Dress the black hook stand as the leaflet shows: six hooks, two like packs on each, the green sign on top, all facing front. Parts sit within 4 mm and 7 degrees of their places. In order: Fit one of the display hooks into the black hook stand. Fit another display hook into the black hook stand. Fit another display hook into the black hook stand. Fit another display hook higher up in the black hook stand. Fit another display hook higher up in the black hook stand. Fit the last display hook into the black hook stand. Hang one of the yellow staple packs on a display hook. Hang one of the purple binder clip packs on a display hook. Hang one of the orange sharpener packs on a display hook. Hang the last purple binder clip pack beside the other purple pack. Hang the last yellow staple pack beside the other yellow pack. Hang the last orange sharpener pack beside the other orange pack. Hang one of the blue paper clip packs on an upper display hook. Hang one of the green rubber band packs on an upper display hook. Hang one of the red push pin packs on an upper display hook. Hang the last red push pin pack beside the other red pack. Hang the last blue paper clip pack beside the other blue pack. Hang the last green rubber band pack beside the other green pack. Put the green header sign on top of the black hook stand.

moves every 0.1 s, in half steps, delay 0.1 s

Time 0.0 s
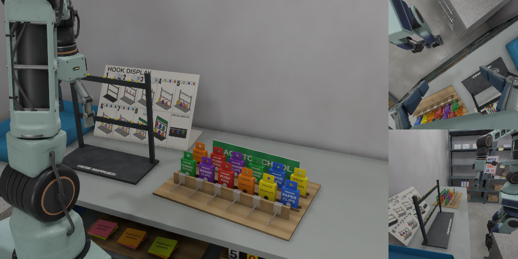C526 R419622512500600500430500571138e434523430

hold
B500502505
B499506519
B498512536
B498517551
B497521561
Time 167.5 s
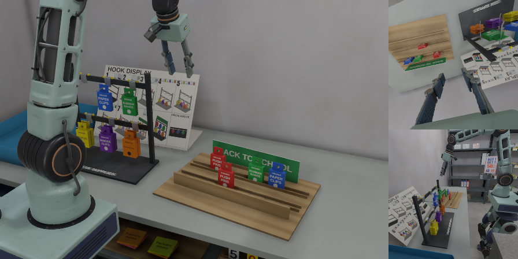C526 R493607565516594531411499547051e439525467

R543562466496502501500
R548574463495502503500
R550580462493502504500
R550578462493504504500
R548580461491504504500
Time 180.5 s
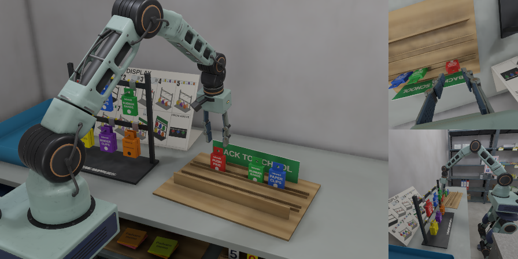C526 R521666565509598515414500552052e468550495

R501504502
hold
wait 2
R501508502
R501516504
R503522505
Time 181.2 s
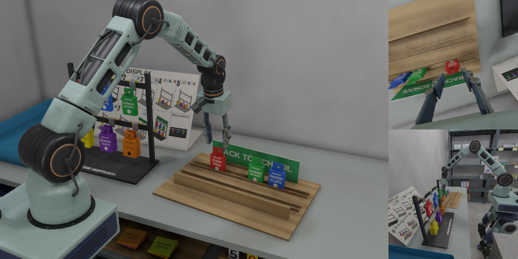C526 R521668566509598515414500552051e469552496

R503526505
R503524503
R502522501
R501514502
R501508502
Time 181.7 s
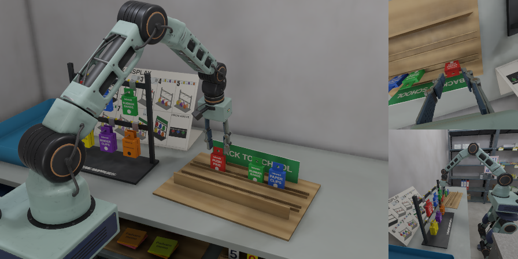C526 R522674566509598515414500551052e471555498

hold
R500502500
R500500500500500500475
hold
R500500500
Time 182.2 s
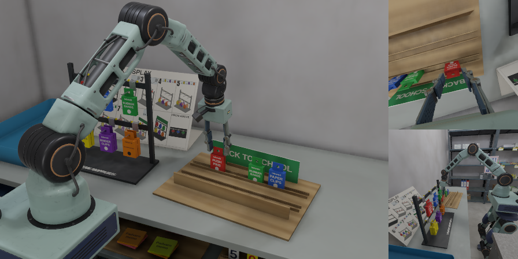C526 R522675567509598515414500552044e471555499

hold
hold
hold
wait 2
R500490500
R498480501
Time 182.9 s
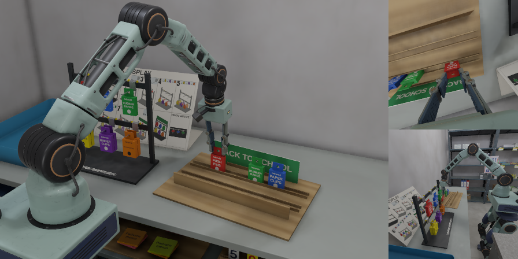C526 R522675567509598515414500552034e471555498

R491466498
R478458495
R450454490
R426456486500498500500
R411460484
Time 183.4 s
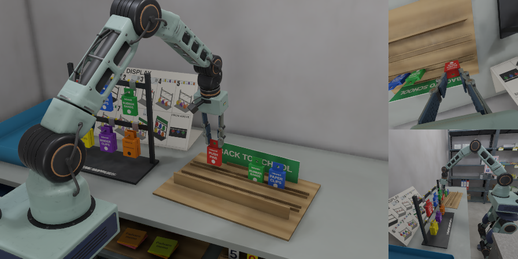C526 R514665565509598516414500551034e463545493

R405464483501498502500
R400466482501496502500
R401466484
R401468486500498500500
R399470487501496502500
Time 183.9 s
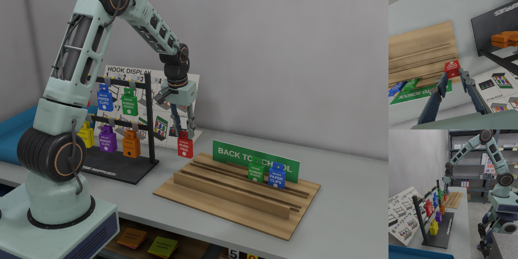C526 R488655561509598517413500549034e447533484

R400470489
R401470493499496502500
R398470497498496501500
R399470501498496501500
R398470506498496501500
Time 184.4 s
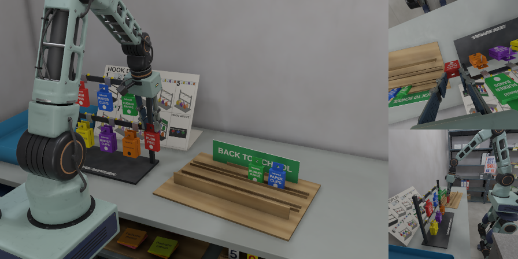C526 R461646559509598518411500546034e434527475

R399470510499496502500
R403470515499496502500
R400470520499496502500
R403470525498496501500
R404472529
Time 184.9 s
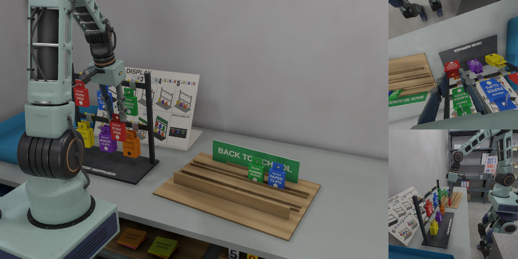C526 R433638563508598517410500543034e427526474

R403472531499498502500
R406472535
R409470538501498502500
R410470542500498500500
R414472543500498500500
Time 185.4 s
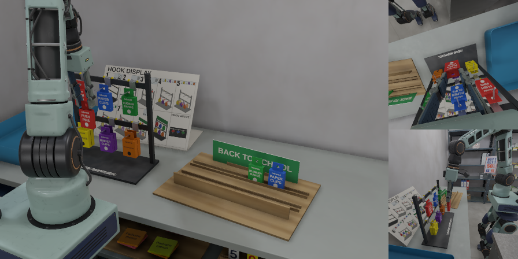C526 R408630572507598516409500542034e422529482

R425476544
R450480540
R474486534
R488492524
R498498515
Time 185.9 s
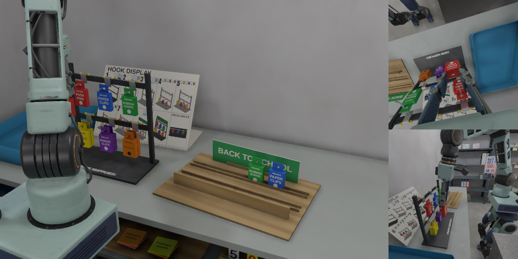C526 R393625583507598516409500541034e417534491

R502498508
R503498503
hold
hold
R504496509
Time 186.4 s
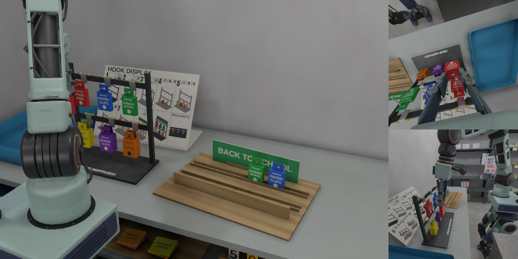C526 R393624584507598516409500541034e417534492

R509490518
R512490524
R512492524502500499500
R510496522
R509500520
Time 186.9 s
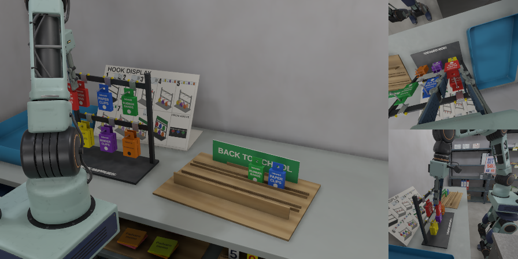C526 R396622590507598517409500541034e418536495

R509506520
R509508520
R510506522
R511504526
R510504522
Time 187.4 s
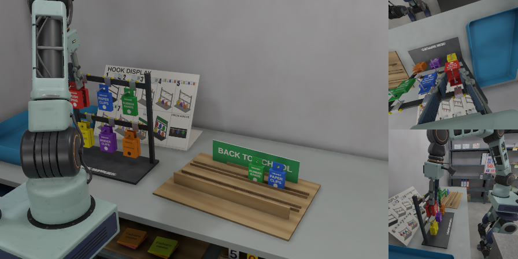C526 R399624596507598517409500541034e418540500

R506506515
hold
hold
hold
hold
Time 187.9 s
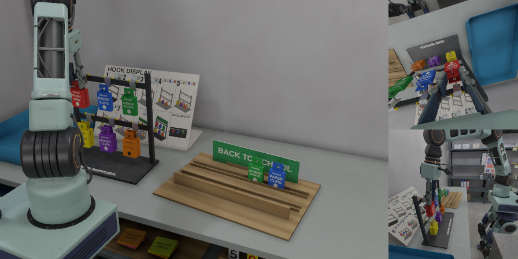C526 R399624598507598517409500541034e418541502

R500500500500500500517
hold
hold
hold
R500498500
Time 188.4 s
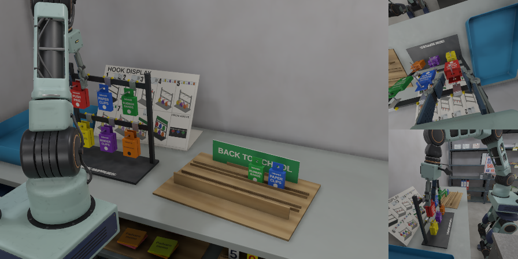C526 R399624598507598517409500541051e418541502

R499490498
R501478496
R508466490
R520460482
R544466472
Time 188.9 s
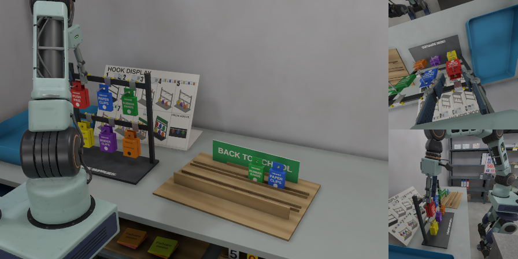C526 R401618596507598517409499541052e419539498

R569474464
R588482458
R594488457500500500500
R598494456
R598498456501502498500
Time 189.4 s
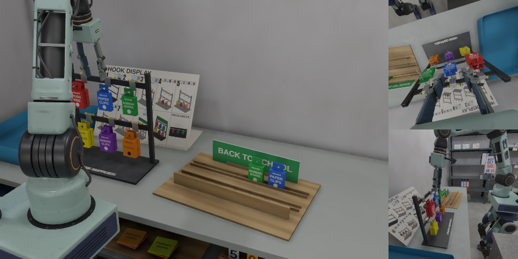C526 R424613585507598518409499541052e427530485

R597502458
R597504458502502499500
R599508460502504499500
R599512460501504498500
R597516460501502498500
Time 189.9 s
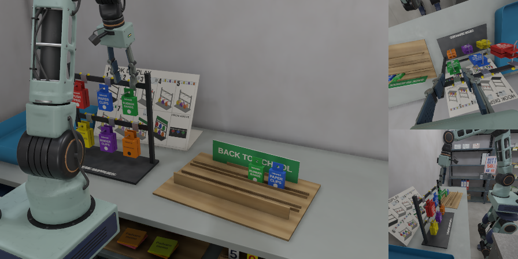C526 R451615573508598520410499543052e432526474

R598520462501502498500
R598522462503504497500
R596526465
R596528465501504498500
R598532464501504498500
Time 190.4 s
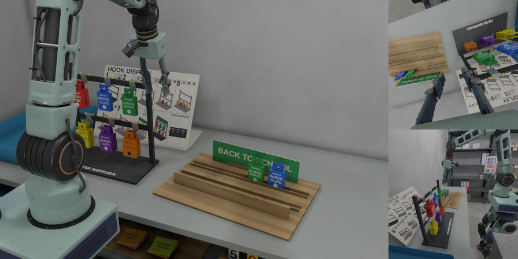C526 R478621563510597522411499546052e437526471

R596532465503502497500
R595532467503502497500
R595536467501504498500
R595536469501504498500
R595536469
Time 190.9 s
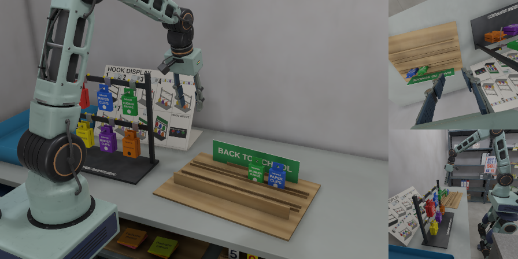C526 R504631554512596524412499548052e445528473

R595538467503502497500
R595540467503504497500
R595540467
R593540470501502498500
R594542472503502497500e563530502
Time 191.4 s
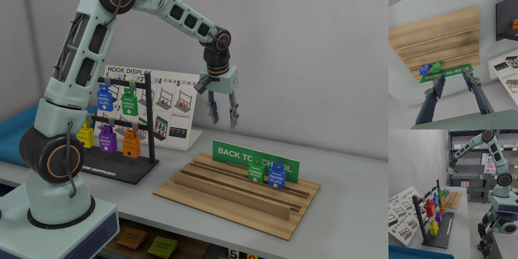C526 R530642545514596525413499550051e460535476

R594542472503502497500e566534499
R592544472501502498500
R590548473501502498500
R589550475501502498500
R581554479
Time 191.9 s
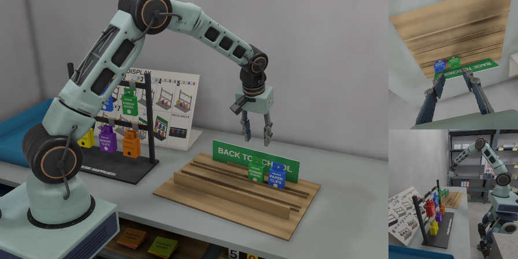C526 R555655538515595526414499551052e478546477

R569556488
R548550496
R529540501
R514526505
R505514505
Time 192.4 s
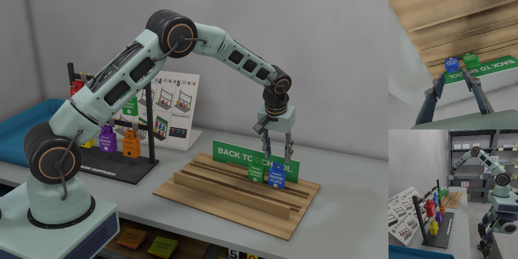C526 R567667536515595526414499551052e489558479

R499506502
R498504501
hold
hold
hold
R500506500
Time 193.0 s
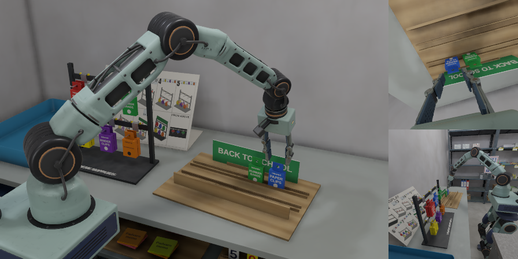C526 R566668537515595526414500551052e489558479

R501514502
R503520503
R503522505
R503522505
R501520504
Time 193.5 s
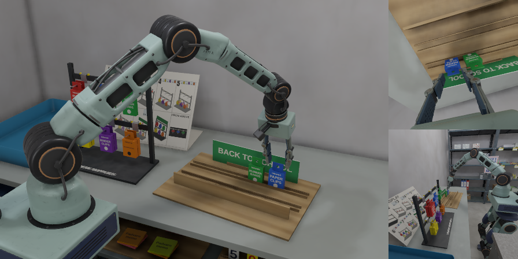C526 R567672537515595526414500551052e491561481

R501514504
R501508502
R502504501
hold
hold
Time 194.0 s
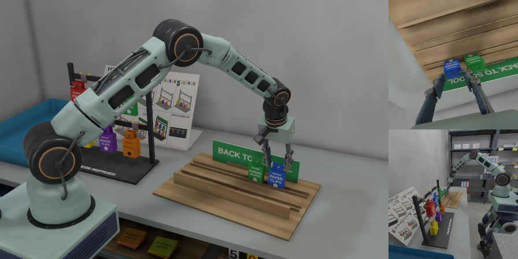C526 R567675538515595526414500551052e491563481

R500500500502502499475
hold
R500498500500500500500
hold
R500500500
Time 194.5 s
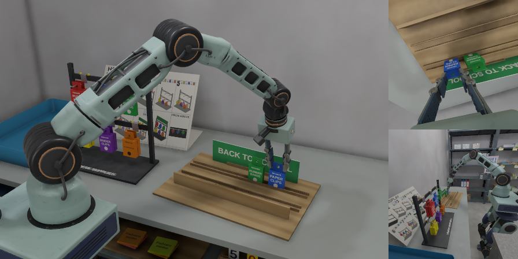C526 R567675538516595527414500552035e491562481

hold
hold
hold
R500490500
R498476499
R486464495496500501500
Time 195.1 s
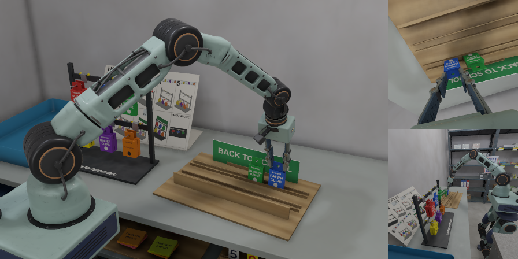C526 R567673538516595527414500552034e490561481

R471458493492500502500
R450460490487500505500
R430464491484498508500
R412466494486498508500
R397466500487498505500
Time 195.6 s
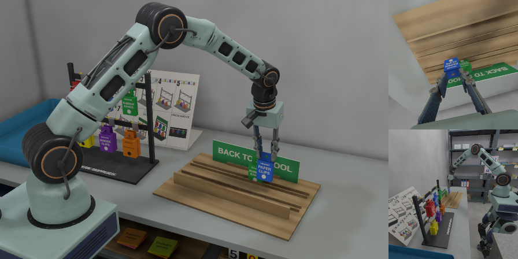C526 R552662536512598517414501551034e479550482

R390468506491498504500
R392470514493498504500
R393472517495498505500
R392470520495498505500
R394472521495496503500
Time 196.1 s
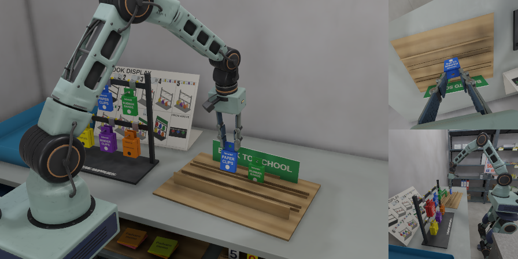C526 R523654539509599511413502549034e461537481

R394472523495496503500
R395472525495498505500
R393472526497498505500
R395474525499496502500
R395474525501496502500
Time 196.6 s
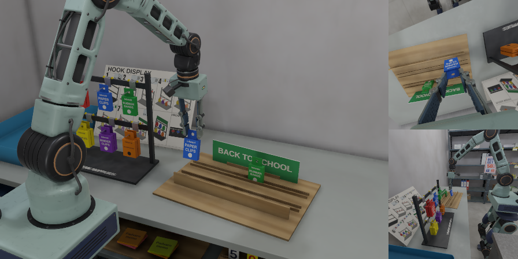C526 R494646546507599509412502547034e446530478

R395472527502496501500
R394472528506496500500
R394474528508496498500
R395474527508496498500
R398474529508498498500
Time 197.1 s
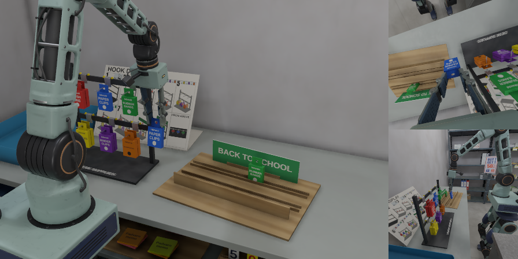C526 R466639553508599515410501544034e434526471

R396472529510498497500
R396472529510498497500
R398472530510496497500
R399472532508498498500
R397472533508498498500
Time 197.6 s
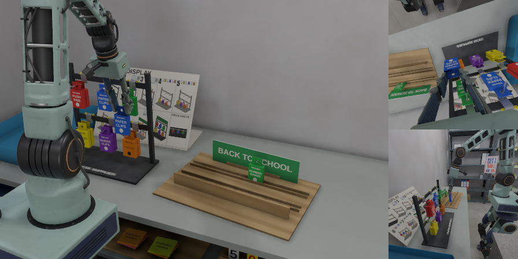C526 R438631562511597523409500542034e427524466

R399472534508498498500
R412474535506500498500
R435478535504500499500
R457484532
R479492524502498501500
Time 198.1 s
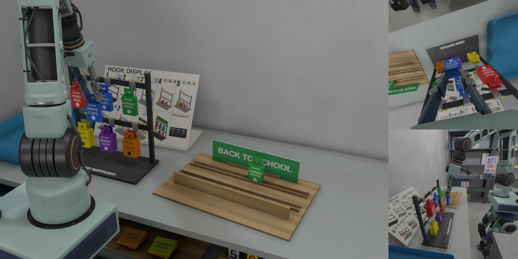C526 R417625571513595527409501542034e423525471

R494496516
R500498508
R501498504
R502500501
hold
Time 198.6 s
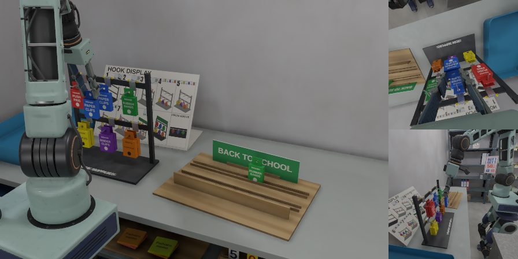C526 R416624573512595528409500541034e423525472

hold
R500500500
R501498502
R503496510501502498500
R506494517
R510494522
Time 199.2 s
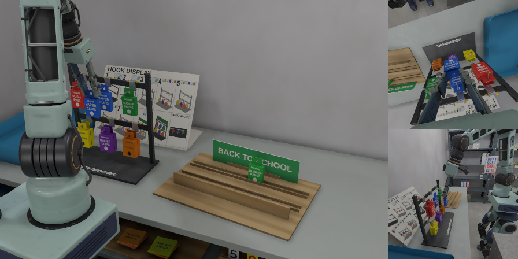C526 R417623575514595529409500542034e423526474

R512492524502500499500
R510498522
R507502521
R509506518
R509506518
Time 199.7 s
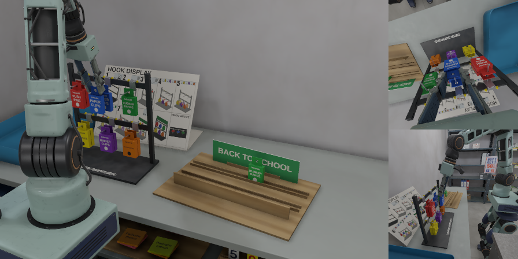C526 R420623581514595529409500542034e424527478

R510504522
R511504526
R510504522
R507504513
R503502505
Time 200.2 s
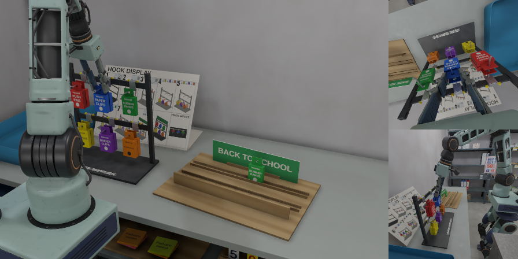C526 R422624587514595529409500542034e424529483

hold
hold
hold
R500500500500500500517
hold
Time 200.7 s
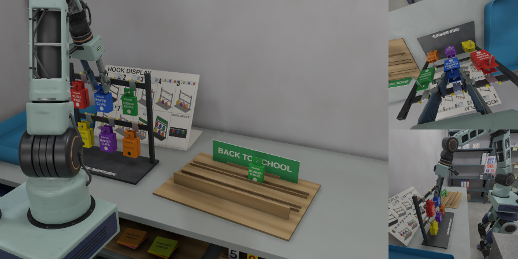C526 R422625587514595530409500542037e424529483

hold
hold
R499498498
R497488497
R498478492
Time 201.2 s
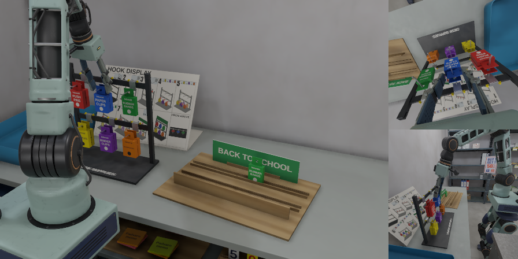C526 R422624586514595529409500542052e424529483

R507466486
R521460478498500501500
R547466467
R574474460496500501500
R592484456493500504500
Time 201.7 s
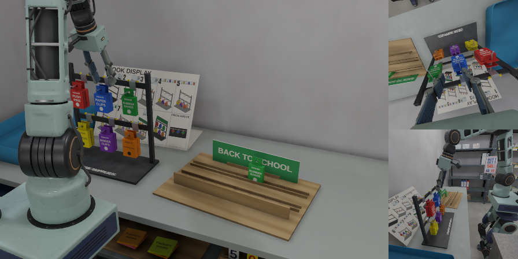C526 R432615579513595528409500542051e426526474

R599494458491502504500
R602504461489502505500
R600510462487502505500
R602518463487504505500
R602526463487504505500
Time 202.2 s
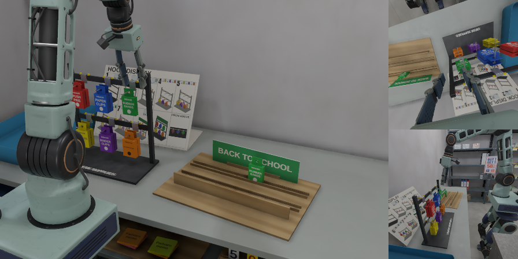C526 R459616568509598518410500544051e433526472

R601532466487504505500
R602534470488504503500
R598538472492504502500
R598540472494504502500
R598542472496504501500
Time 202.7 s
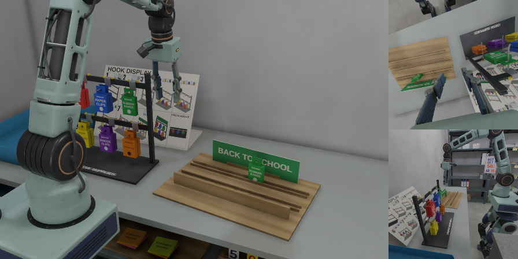C526 R486626560505600509412500547051e443530479

R599544474
R597546475499504498500
R597548477501504498500
R598548479505504497500
R597548477507504494500
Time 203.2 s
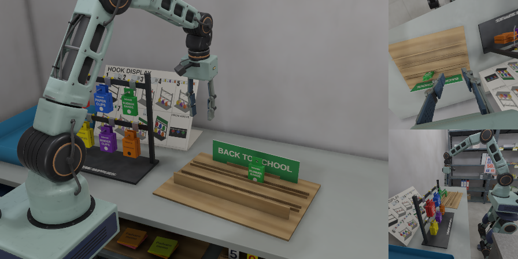C526 R513639553505599509413500549051e456536484

R598548479507502494500
R594550482507502496500
R596554481505504497500
R593554482505502497500
R585558486
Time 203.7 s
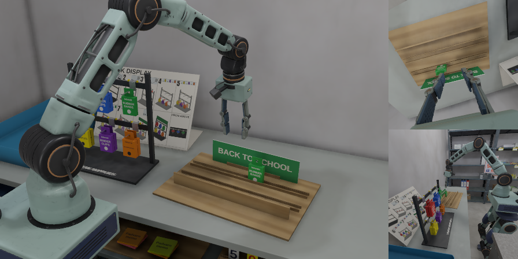C526 R539653548508599514414500551051e471546487

R576560489503502497500
R553556497
R529544501
R511530503
R505518503
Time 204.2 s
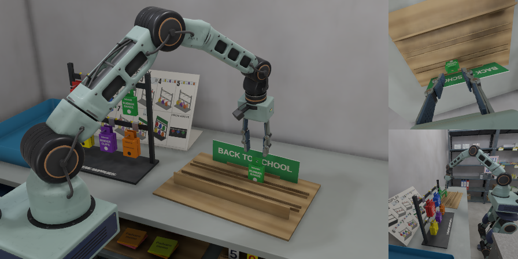C526 R551667546509599515415500552051e482557489

R501508502
hold
hold
hold
R502506499
R502514501
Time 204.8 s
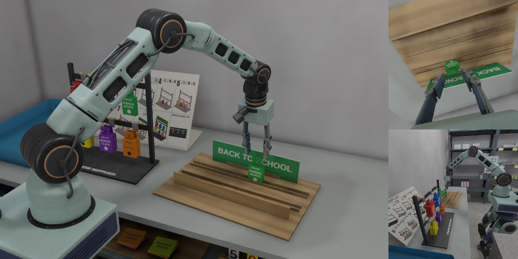C526 R551668547509598515415500552052e482558490

R503522503500498500500
R503526505
R503524503
R503520503
R501514502
